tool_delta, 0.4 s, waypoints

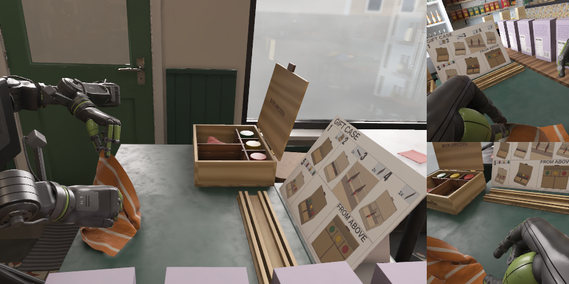R -217 389 565, -18 70 69, 97 1 24, 14, tips 15 26 124, 15 68 125, 6 44 74, -10 40 66, -22 39 60. L -269 362 766, 19 85 -48, -95 29 13, 0, tips 14 -38 126, 17 -51 125, 6 -45 62, -10 -43 56, -22 -42 51. Base. Camera 1347, 1 38 92, 100 -4 0

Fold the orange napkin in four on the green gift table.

R500500500500500500501t500500501i500500500m500499499r500500500l500500500 L487482460497496495500t503478492i504519492m500500500r500500500l500500500 B500500500
